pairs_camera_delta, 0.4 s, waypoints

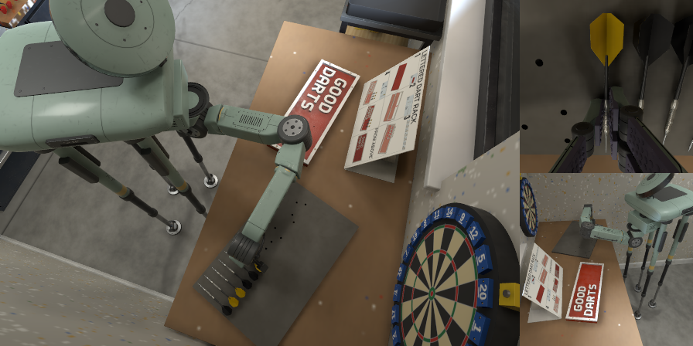R -52 279 1036, -4 32 95, -62 73 -27, 5. Base. Camera 1096, -3 -37 -93

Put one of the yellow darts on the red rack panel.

position x=+17 y=-19 z=-39 grip=-5 | base forward=+0 left=+0 turn_left=+0.0
